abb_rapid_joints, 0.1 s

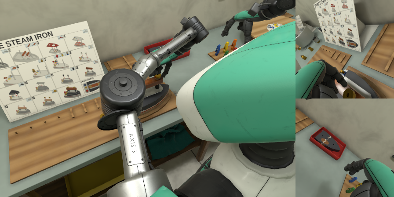R joints 99 112 -57 130 91 -80 32, 381 -419 242, 0 0 -100, 98 -20 1, 96, tips 15 -12 123, 24 106 124, 6 106 125, -10 40 66, -21 39 59. L joints 114 -17 -92 64 70 -115 124, 501 -136 155, 4 4 -100, -65 -76 -5, 19, tips 15 -23 124, 15 -71 125, 6 -43 74, -10 -40 66, -21 -39 60. Torso joints 175. Base. Camera 73 240 655, 53 -41 -75, -63 -78 -2
T_ROB_R: MoveAbsJ [98.7,112.1,-56.8,130.1,90.9,-79.9,32.0], vmax, fine, tool0;
T_ROB_R: g_MoveTo 96.0;
T_ROB_R: Set_thumb [14.8,-12.3,122.6];
T_ROB_R: Set_index [23.8,106.1,124.1];
T_ROB_R: Set_middle [6.0,106.4,125.4];
T_ROB_R: Set_ring [-9.7,39.9,65.9];
T_ROB_R: Set_little [-21.1,38.7,59.4];
T_ROB_L: MoveAbsJ [113.7,-17.1,-91.8,64.3,69.6,-114.7,123.6], vmax, fine, tool0;
T_ROB_L: g_MoveTo 19.3;
T_ROB_L: Set_thumb [14.8,-22.9,123.8];
T_ROB_L: Set_index [15.4,-71.1,125.2];
T_ROB_L: Set_middle [6.3,-43.4,74.3];
T_ROB_L: Set_ring [-9.9,-40.4,66.3];
T_ROB_L: Set_little [-21.2,-38.7,59.6];
Set_torso [174.6];
Set_base [0.0,0.0,0.0];

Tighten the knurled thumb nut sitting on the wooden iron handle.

T_ROB_R: MoveAbsJ [98.7,112.2,-56.9,130.0,90.9,-79.8,32.0], vmax, fine, tool0;
T_ROB_R: Set_thumb [15.4,-13.0,122.8];
T_ROB_R: Set_middle [6.0,106.6,125.4];
T_ROB_R: Set_ring [-9.8,39.9,65.8];
T_ROB_R: Set_little [-20.9,38.6,59.3];
T_ROB_L: MoveAbsJ [113.7,-17.2,-91.9,64.1,69.6,-114.7,123.4], vmax, fine, tool0;
T_ROB_L: g_MoveTo 18.4;
T_ROB_L: Set_thumb [14.9,-23.1,123.8];
T_ROB_L: Set_index [14.4,-69.0,125.2];
T_ROB_L: Set_middle [6.4,-43.5,74.6];
T_ROB_L: Set_ring [-10.0,-39.7,65.6];
T_ROB_L: Set_little [-20.5,-38.8,59.1];
Set_base [0.1,0.1,0.0];
